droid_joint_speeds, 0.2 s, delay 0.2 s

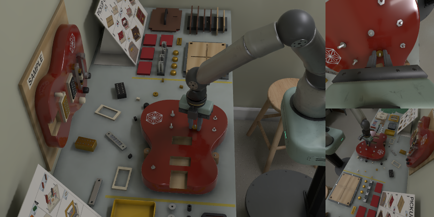R joints -53 37 -46 119 41 42 86, 465 117 73, 0 0 -100, -96 28 0, 19. Torso joints 506. Base. Camera 457 1173 1207, 8 -70 -70, -100 -10 -2

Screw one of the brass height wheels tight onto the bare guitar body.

[-0.32, 0.32, -0.47, -0.03, 0.39, 0.31, 1.82, 1.00, 0.001, 0.000, 0.000, 0.00]
